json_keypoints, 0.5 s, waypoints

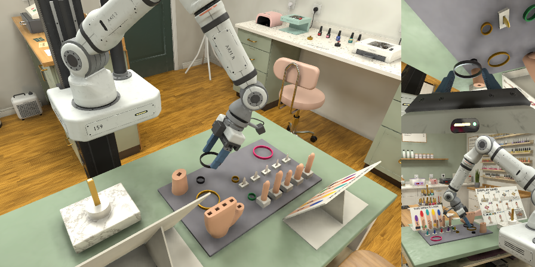R 485 186 941, -18 -49 -86, 94 -34 0, 66. Base. Camera 975 -214 1478, -66 48 -58, 59 81 0
{"arm": {"points": [506.1, 244.5, 1044.0, 444.7, 200.7, 941.3, 525.2, 171.4, 941.4]}, "base": [0.0, 0.0, 0.000]}

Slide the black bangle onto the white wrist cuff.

{"arm": {"points": [480.8, 75.3, 1127.9, 427.7, 24.2, 1025.9, 500.7, 4.3, 1025.9]}}
